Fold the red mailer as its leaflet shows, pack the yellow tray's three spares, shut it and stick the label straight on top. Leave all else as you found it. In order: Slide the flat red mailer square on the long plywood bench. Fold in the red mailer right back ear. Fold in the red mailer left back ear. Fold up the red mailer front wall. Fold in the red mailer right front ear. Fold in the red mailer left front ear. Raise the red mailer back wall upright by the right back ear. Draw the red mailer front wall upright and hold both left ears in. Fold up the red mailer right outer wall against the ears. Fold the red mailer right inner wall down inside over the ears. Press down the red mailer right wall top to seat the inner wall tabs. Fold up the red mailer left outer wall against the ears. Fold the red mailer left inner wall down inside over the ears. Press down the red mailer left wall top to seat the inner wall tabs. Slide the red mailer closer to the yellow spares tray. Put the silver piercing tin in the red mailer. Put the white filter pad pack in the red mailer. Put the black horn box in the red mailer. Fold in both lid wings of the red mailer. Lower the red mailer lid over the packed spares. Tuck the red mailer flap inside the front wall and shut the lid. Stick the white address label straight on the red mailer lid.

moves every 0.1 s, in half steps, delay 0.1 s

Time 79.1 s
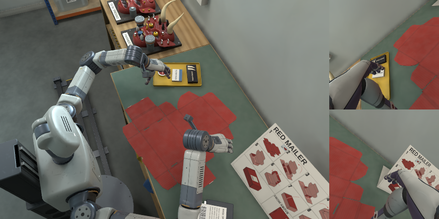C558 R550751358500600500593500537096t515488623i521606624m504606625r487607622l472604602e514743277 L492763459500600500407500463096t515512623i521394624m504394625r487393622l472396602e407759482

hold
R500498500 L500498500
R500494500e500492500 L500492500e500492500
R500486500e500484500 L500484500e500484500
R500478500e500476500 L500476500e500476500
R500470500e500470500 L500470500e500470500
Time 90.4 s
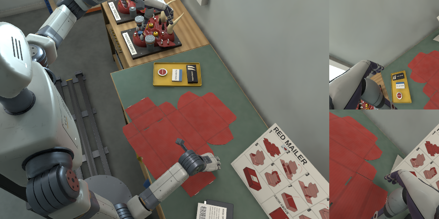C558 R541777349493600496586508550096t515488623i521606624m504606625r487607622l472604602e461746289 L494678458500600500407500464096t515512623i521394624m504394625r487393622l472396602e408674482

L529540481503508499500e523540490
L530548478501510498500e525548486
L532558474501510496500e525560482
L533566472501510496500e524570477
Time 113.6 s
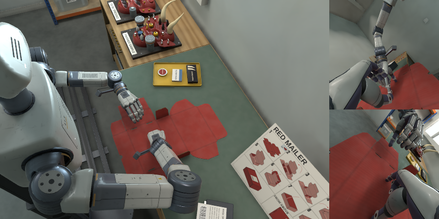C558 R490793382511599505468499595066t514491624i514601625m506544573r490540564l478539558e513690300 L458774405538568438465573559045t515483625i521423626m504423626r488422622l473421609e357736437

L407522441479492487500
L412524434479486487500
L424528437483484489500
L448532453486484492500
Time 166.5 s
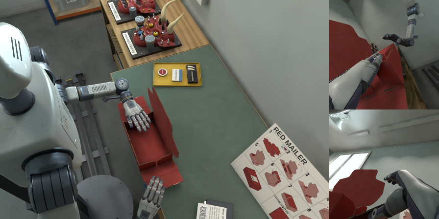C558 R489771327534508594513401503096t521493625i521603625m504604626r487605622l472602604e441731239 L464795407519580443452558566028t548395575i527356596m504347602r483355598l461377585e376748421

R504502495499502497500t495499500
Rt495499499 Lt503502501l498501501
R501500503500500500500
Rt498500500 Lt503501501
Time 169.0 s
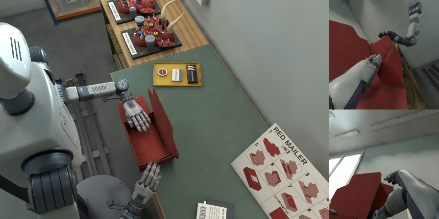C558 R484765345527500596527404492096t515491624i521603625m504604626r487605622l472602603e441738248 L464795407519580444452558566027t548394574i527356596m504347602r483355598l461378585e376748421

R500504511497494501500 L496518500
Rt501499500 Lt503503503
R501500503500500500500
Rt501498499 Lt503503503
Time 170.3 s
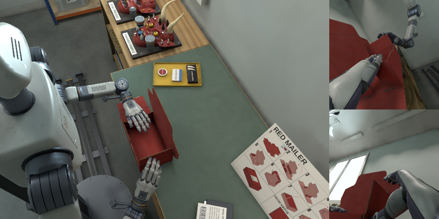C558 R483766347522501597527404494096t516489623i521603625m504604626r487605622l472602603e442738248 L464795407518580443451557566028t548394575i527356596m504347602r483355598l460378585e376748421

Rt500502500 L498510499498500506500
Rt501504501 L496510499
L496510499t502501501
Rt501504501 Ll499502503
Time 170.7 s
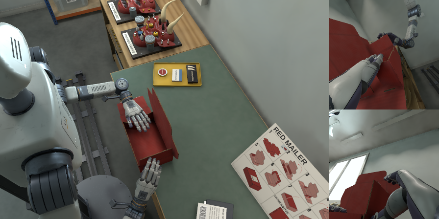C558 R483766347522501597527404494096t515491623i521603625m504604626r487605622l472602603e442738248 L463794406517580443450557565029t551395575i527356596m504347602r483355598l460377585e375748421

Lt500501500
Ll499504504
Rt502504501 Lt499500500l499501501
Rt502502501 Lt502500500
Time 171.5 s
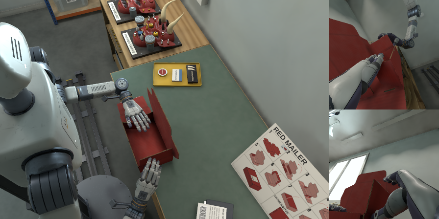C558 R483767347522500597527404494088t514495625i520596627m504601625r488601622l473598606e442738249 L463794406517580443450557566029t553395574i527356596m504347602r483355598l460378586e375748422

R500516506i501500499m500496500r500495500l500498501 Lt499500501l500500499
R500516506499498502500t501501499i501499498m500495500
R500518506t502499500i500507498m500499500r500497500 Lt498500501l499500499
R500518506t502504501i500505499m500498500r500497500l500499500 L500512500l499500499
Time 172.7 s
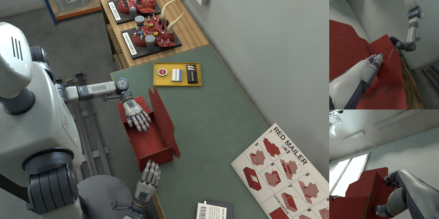C558 R483774348522502598527404496060t514513625i521590627m504588625r488590622l473591608e442740253 L463795407517580443450557565028t551395574i527356596m504347602r483355598l460377583e376748422

Rt501490499i500499498m500501500
Rt501486499 Ll500500501
Rt502485500i500501500 Ll500501502
Ri500499500m500499500r500498500l500499501
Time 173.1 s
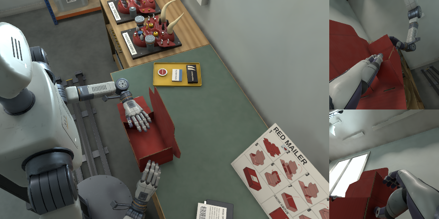C558 R483774348522502598527404496069t513505624i521589625m504588625r488590622l473591608e442741253 L463795407517580443450557565028t551395574i527356596m504347602r483355598l459376582e376748422

R500502506490496498500t503495500m500499500 Ll500502503
R500500511478488496500t503498500i500498500m500498500r500498500l500497501
R500500515468484494500t502504500i500498500m500498500r500498500
R502498516466484493500t501505500r500498500 Ll500501502
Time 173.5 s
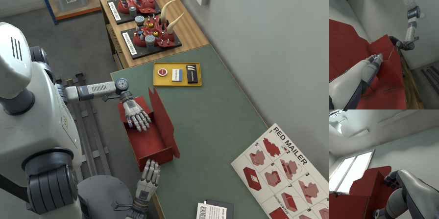C558 R482774350515514598524404510069t514502624i521587625m504587625r488587622l473587610e445737249 L463795407517580443450557565028t551395574i527356596m504347602r483355598l460377584e376748422

R502498516467482491500t501506500 Ll500501502
R501498513468482489500i500497500m500498500 Ll500502503
R501498513468480489500t500508500i500494500m500497500 Ll500501502
R501498513468480487500t500501500i500498500m500500501l500499500 Ll500502503
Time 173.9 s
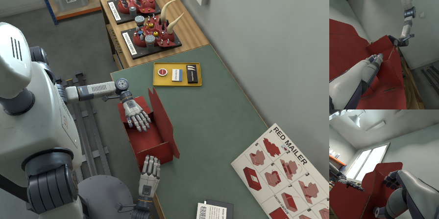C558 R482774352505536593514407535061t515509624i520586625m504584625r488586622l473587610e453730242 L463794407517580443450557565028t551395574i527356596m504347602r483355598l460377584e376748422

R499500513468480487500m500501500
R497502514468480489500l500499500
R497502514468478489500i501499500l499505498 Ll499502502
R498502514470478490500i502498501l499506498
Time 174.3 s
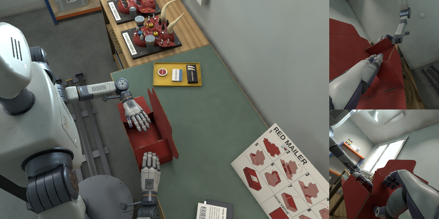C558 R481775354496556583500417556062t515509624i520586625m504585625r488586622l474582611e463723239 L463794407517580443450557565028t551395574i527356596m504347602r483355598l461377585e376748422

R499502513468478489500
R497502512468478489500
R497502512468480489500
R497504512467480491500i501498500 Ll498501501
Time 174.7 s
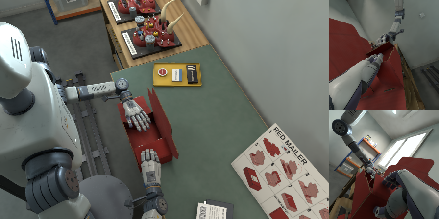C558 R480776356489573568485432571062t515509624i521585626m504585625r488586622l474584611e475715240 L463794407517580443450557565028t551395574i527356596m504347602r483355598l461378586e376748422

R498506510466482493500
R498508510466482493500i500498500r500499500
R496508509464484492500m500499500l499503499
R496508509464486494500t500501500l499504499
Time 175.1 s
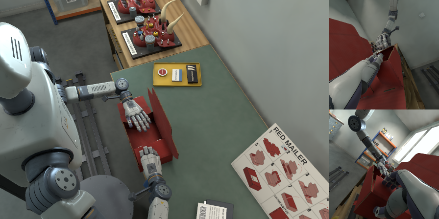C558 R479777357487587547472452583061t515509624i522584626m504585625r488586622l474584611e491705247 L463794407517580443450557565028t551395574i527356596m504347602r483355598l460377585e376748422

R498508510462490498500l499503499
R500510511461494501500m500498500r500499500l499504499
R504514506461496506500t500501500l499502499 Ll500501501
R507516503461496510500t500503500i500499499m500498500r500498500l499503499
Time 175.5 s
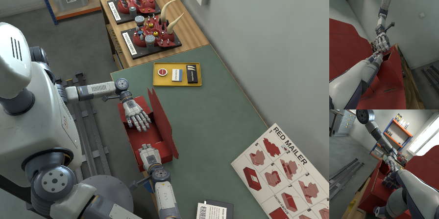C558 R479779358485596522468474591059t515509624i521584626m504584625r488585622l473586610e508688264 L463794407517580443450557565028t551395574i527356596m504347602r483355598l460377585e376748422

R509520499464496516500t500504500m500499500r500494500l500495499
R509522499465496516500t500508500i499498500m500499500
R508522497470496516500
R506518496475498514500t500507499i500496500m500497500r500499500 Lt500501501
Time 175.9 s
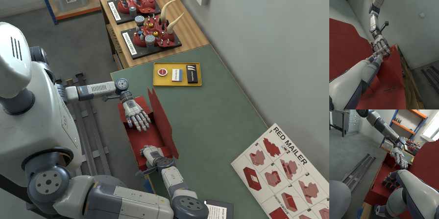C558 R480783357474597499467493594051t515516624i521582625m504583625r488581622l473581609e515679282 L463794407517580443450557565028t551395574i527356596m504347602r483355598l460377585e376748422

R503514497486498509500i500496499m500496500
Rt500497500i500498500r500499500
R500504500497500501500r499498500
Rm500498501
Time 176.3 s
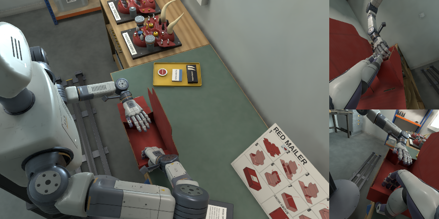C558 R480785356471595492466497594048t515517624i521579625m504580625r488581622l473581609e516678287 L463794407517580443450557565028t550395574i527356596m504347602r483355598l460377585e376748422

R502502501r500497500
hold
Rm500498500
Rt500501500r500499500l500496500 Ll499501501
R503508499501500498500t500508499i500496499m500497499l500494500
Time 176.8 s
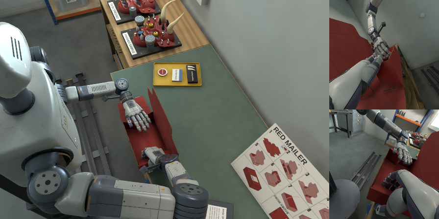C558 R480785356471595492466498594049t515515624i521579625m504579626r488580622l473580609e516678287 L463794407517580443450557565028t550395574i527356596m504347602r483355598l460377585e376748422

R503514497504500495500
R506516496506502491500t500506500i500496500
R506516496506502491500t500503500m500497500l500498500
R506516496506502491500t500503500i500497500m500497500r500499500l500498500
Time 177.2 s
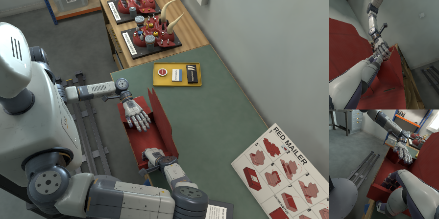C558 R481787355475597495467496594038t515523624i521575625m504577625r488579622l473575609e515680285 L463794407517580443450557565028t550395574i527356596m504347602r483355598l460377585e376748422

R506518496506502491500t500503500m500496500l500497500
R508516497506502491500t500503500i500496500m500496500r500499500
R506516496505502493500t500504500i500495500m500496500r500499500l500497500
Rt500505499i500495500m500496500r500499500l500499500
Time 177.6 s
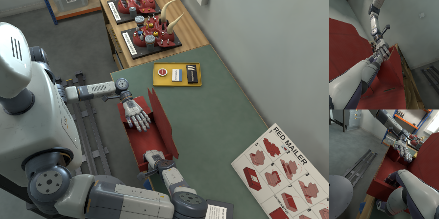C558 R482790355481598500467494594032t515527623i521573625m504575625r488578622l473573609e514683282 L463794407517580443450557565028t550395574i527356596m504347602r483355598l460377585e376748422

R503508497501500498500t500506499i500493499m500495499r500498500
Rt500506499i500492499m500494499 L503508499
Rt501506499r500498500
Rt501505498i499492498m500494499r500498500
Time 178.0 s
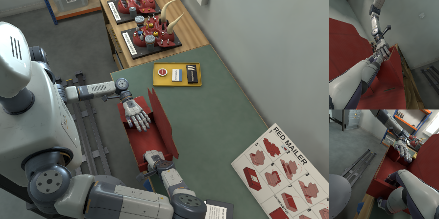C558 R482790355482598501467493594025t516532623i521571625m504573625r488576622l473572609e514684281 L463794407517580443450557565028t550395574i527356596m504347602r483355598l460377585e376748422

Rt501506498r500498500
Ri499491498r500498500
Rt501507498m500494499r500498500
Rt501508498r500497499
Rt501509497i500490498m500494499
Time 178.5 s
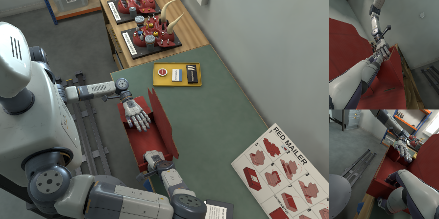C558 R482790355482598501467493594023t516533622i521570625m504572625r488574622l473572609e514684281 L463794407517580443450557565028t550395574i527356596m504347602r483355598l460377585e376748422

Rt501510497l500499500
Rt501511496i500489498m500493498r500498500
Rt501512496
Rt501513495i499488497
Rt501514495r500497500 Ll499501502
Rt501515494i499487497m500493498l500499500
Rt502516494m500492498
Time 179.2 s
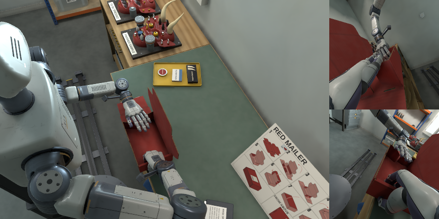C558 R482790355481598501467493594022t515534622i521570625m504572625r488573622l473572609e514684281 L464794407517580443450557565029t551395574i527356596m504347602r483355598l460376584e376748422

Rt502517493r500496499 L501510498499500504500l499503504
Rt502518493i500486496 Ll499504505
Rt501514495i500489498m500494499r500497499 Lt501500501
Rt500505499i500496500m500498500r500499500 Ll499504504
R503508497t500500501i500498500m500499500l499497500 Lt499500500l499500500
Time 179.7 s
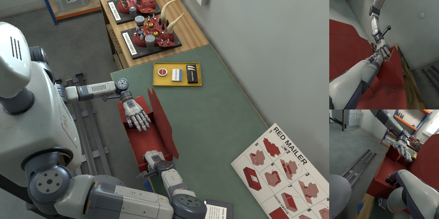C558 R482790355482598501467493594022t515534622i521570625m504572625r487573621l473571609e514684281 L464794407518580443451557565029t552395575i527356596m504347602r483355598l460378587e376748422

Rt502516495i499489497m500494498r500497500
Rt504532486i499480494m500489497r500495499l500498500
R503508497t505536481i499477493m500488497r500494499l501497500 Lt498499500l499500500
Rt505536481 Lt499499500l500503503
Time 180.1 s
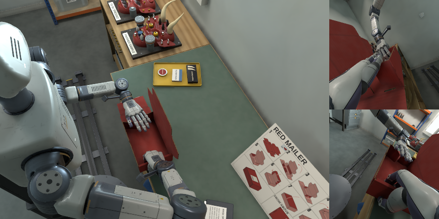C558 R482790355482598501467493594021t515535623i521570625m504571624r487572622l473570609e514684281 L464794407518580443451557565028t550395574i527356596m504347602r483355598l460377585e376748422

Ri499477493m501488497r501494499
Ri499479493r501495499l500498500 Ll500502502
Ri499481493r500495499l499497500 Lt500501501l500499499
Lt501501501
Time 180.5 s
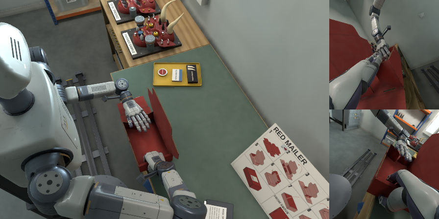C558 R483791354482598501467493594011t516539622i521564624m505566623r488567621l473568609e514684280 L464794406518580443451557565027t550394574i527356596m504347602r483355598l460378586e376748421

Ri500484494m500495498r500497500 Lt500501501
Rt504531482i500483494m500493498r500497500l500497500 Ll499501500
Rt504529484m500493498r500497500 Lt499500501
Ri499483494r500497499l500497499 Lt499500501
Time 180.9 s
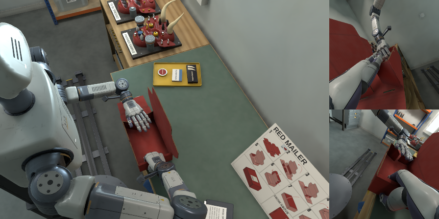C558 R483791354482598500467494594003t516543620i521561623m505563623r488564621l472565609e514684281 L464794406517580443450557565028t550395574i527356596m504347602r483355598l460377584e376748422

Rt504529483r500496499 Lt499500501l500501501
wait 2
Rt502516493i499491497m500497499r500499500l500499500
Rt500501500i500499500m500500501r500501500l500500501
Rt500498500i500502500m500502500r500502500l500502500
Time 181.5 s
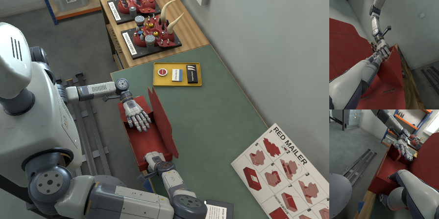C558 R483791354482598500467494594004t516542621i521561624m505562623r487563621l472564609e514684281 L464795406517580443450557565028t550394574i527356596m504347602r483355598l460377584e376748422

Rt500498500i500503500m500503500r500503500l500503500 Lt500501501
Rr500501500
Ri500501500m500501500 Ll500501502
R499498502498500506500t500501499i500497500m500497500
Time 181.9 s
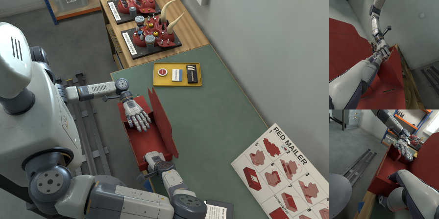C558 R483791355482598500467494594011t516539622i521564624m505565624r487566621l472567609e514684281 L464795407517580443450557565028t549394574i527356596m504347602r483355598l460377584e376748422

R497494503493500517500 Lt500500501
R495490502490500524500 Ll500501501
R493488501489500528500t500502499
R494488500489500528500t501503499
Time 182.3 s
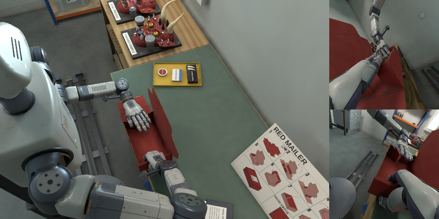C558 R481790354470595496468494595009t515538621i521561624m505562624r487565621l472567609e514685283 L464794407517580443450557565028t550394575i527356596m504347602r483355598l460377585e376748422

R493488501489500528500t501504499 Lt501501500l499501502
R496494500490500524500
R498506499493500517500e495524502
R500516500495500513500t502505498 Lt500500501l499501501
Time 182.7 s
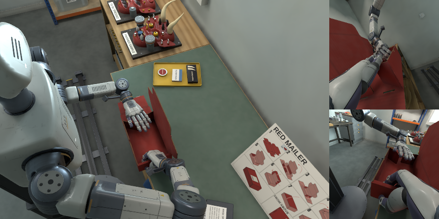C558 R479788354454588489469495595009t515538622i521561624m505562623r487565621l472567609e514687285 L464794407517580443450557565028t550395574i527356596m504347602r483355598l460376584e376748422

R499522497496502511500 Lt499500500l500502502
R499530497494502510500 Lt498499500l500502502
R500536496494502510500t502507498 Lt499500500
R499536493t501508497
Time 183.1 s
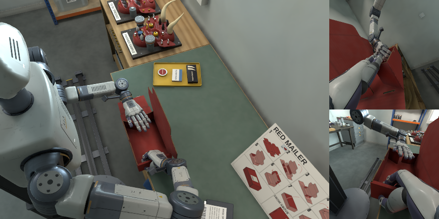C558 R479789355452587488468495595010t517536622i521561624m505562623r487565621l472567609e513689285 L463794407518580443451557565028t549394574i527356596m504347602r483355598l460378586e376748422

Rt500510497
Rt500511496
Rt499512496
Rt499513495
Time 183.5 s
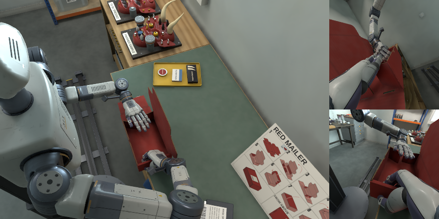C558 R479789355454588489467495594010t518537622i521561624m505562623r487565621l471567609e513688285 L464794407518580443451557566028t549394575i527356596m504347602r483355598l460378586e376748422

Rt498503497i500506500m500506500r500505500l501507500 Ll499500499
R497522492494506515500t497485501i500520501m500517501r500517501l500519500 Ll499500499
R496516494495506513500t496466503i500532502m500531502r500526501l501524499 Lt501500500l499500498
R494508493496506511500t497463503i500527502l501522497 Ll499500498
R494500493497504507500t499474501i500515500m499516500r500515500 Lt500499499l499500498
